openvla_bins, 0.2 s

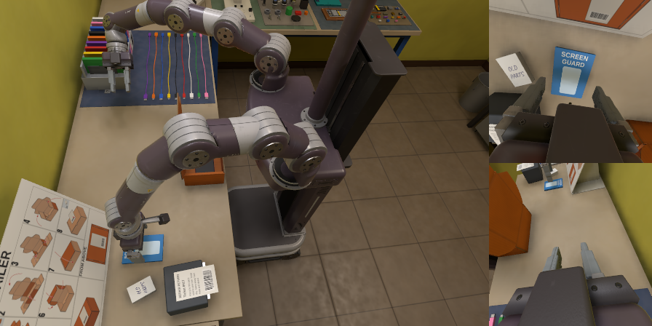R -445 -266 1051, 5 99 9, -99 6 -16, 40. L -311 238 876, -9 54 83, -10 -84 54, 94. Base. Camera 1709, 10 -55 -83

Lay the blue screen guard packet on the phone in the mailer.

128 128 128 128 128 128 108 126 140 146 128 128 128 254 128 128 128
